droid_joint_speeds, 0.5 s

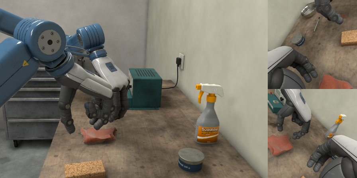R joints 31 37 -19 120 59 -91 9, 651 -198 159, -10 11 -99, 81 59 -1, 50, tips 22 30 176, 34 102 178, 9 102 178, -14 57 93, -30 55 85. L joints 60 31 -65 108 52 -81 32, 692 26 102, -12 9 -99, -81 57 15, 52, tips 21 -30 177, 34 -104 178, 9 -103 178, -14 -57 94, -30 -55 85. Torso joints 466. Camera 762 -856 469, 3 95 -30, 100 -2 4

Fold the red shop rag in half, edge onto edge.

[0.00, 0.00, 0.00, -0.01, 0.00, 0.01, -0.01, 0.63, 0.000, 0.000, 0.000, 0.000, 0.000, 0.000, 0.000, 0.000, 0.000, 0.000, 0.000, 0.000, 0.000, 0.000, 0.000, -0.22, 0.28, 0.07, 0.24, -0.30, 0.23, 0.31, 0.62, 0.000, 0.000, 0.000, 0.000, 0.000, 0.000, 0.000, 0.000, 0.000, 0.000, 0.000, 0.000, 0.000, 0.000, 0.000, 0.001]
